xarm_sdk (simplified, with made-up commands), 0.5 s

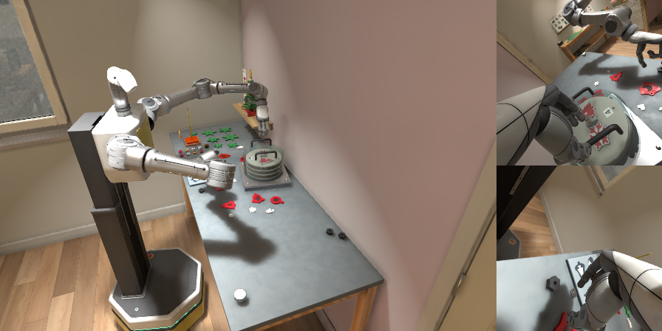R 363 121 883, 25 24 -94, -71 70 -1, 28, tips 14 20 134, 16 81 135, 7 47 80, -11 44 72. L 688 308 1061, 1 0 -100, -4 100 0, 38, tips 14 -24 134, 25 -78 136, 7 -78 136, -11 -78 131. Base. Camera 513 -1325 1845, 5 85 -52, 100 -8 -3
right.set_servo_cartesian([363.5, 121.2, 883.0, -179.6, 20.3, -134.2])
right.set_gripper_position(233)
right.move_thumb(13.5, 19.5, 133.7)
right.move_index(16.3, 81.4, 135.1)
right.move_middle(6.9, 47.0, 80.5)
right.move_ring(-10.9, 43.5, 71.7)
left.set_servo_cartesian([688.2, 307.9, 1061.0, -179.7, 0.4, -177.8])
left.set_gripper_position(310)
left.move_thumb(14.1, -23.8, 134.4)
left.move_index(25.1, -77.8, 135.6)
left.move_middle(6.7, -77.6, 135.5)
left.move_ring(-11.0, -78.1, 131.1)
base.move(0.0, 0.0, 0.0)

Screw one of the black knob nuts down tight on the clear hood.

right.set_servo_cartesian([327.5, 118.5, 861.8, -180.1, 22.0, -129.6])
right.set_gripper_position(241)
right.move_thumb(13.6, 18.9, 133.6)
right.move_index(16.4, 82.3, 134.9)
right.move_middle(7.5, 47.2, 80.3)
right.move_ring(-10.9, 44.1, 71.3)
left.set_servo_cartesian([688.2, 308.3, 1060.8, -179.7, 0.4, -177.8])
left.set_gripper_position(311)
left.move_thumb(14.4, -24.3, 133.8)
left.move_index(25.1, -77.9, 135.6)
left.move_middle(6.7, -77.2, 135.5)
left.move_ring(-10.9, -77.5, 131.1)
